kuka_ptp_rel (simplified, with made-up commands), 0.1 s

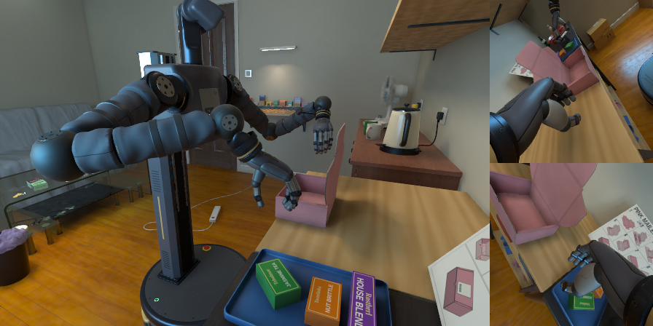R joints 25 72 -25 125 69 -64 13, 460 -282 881, 0 1 -100, 87 50 0, 44, tips 15 18 124, 21 77 125, 4 78 125, -12 79 122, -27 81 109. L joints 25 41 -6 105 88 -93 -55, 476 239 881, 11 -16 -98, -11 98 -17, 28, tips 15 -25 124, 21 -69 125, 4 -68 125, -12 -69 121, -27 -71 109. Torso joints 620. Base. Camera 631 -800 1154, -41 86 -31, 91 43 -1

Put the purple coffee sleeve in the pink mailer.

R: PTP_REL {A1 1.90, A2 -2.06, A3 -0.54, A4 -4.45, A5 -2.15, A6 -1.23, A7 1.15}
R: GRIP(47.2)
L: PTP_REL {A1 0.08, A2 -0.05, A3 -0.09, A4 0.01, A5 -0.07, A6 0.00, A7 0.08}
L: GRIP(28.0)
